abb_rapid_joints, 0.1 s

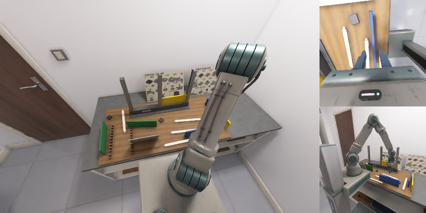R joints 36 29 -11 125 12 27 33, 343 -287 190, 0 0 -100, -100 -1 0, 36. Torso joints 607. Base. Head -11 49. Camera 0 135 855, 64 -13 -76, -20 -98 0
MoveAbsJ [35.7,29.3,-11.4,125.2,12.3,26.5,33.0], vmax, fine, tool0;
g_MoveTo 35.7;
Set_torso [606.7];
Set_base [0.0,0.0,0.0];
Set_head [-11.4,49.2];

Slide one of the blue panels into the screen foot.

MoveAbsJ [36.1,29.9,-11.2,125.4,12.5,25.7,32.6], vmax, fine, tool0;
Set_base [-0.1,0.0,0.0];
Set_head [-11.3,49.2];
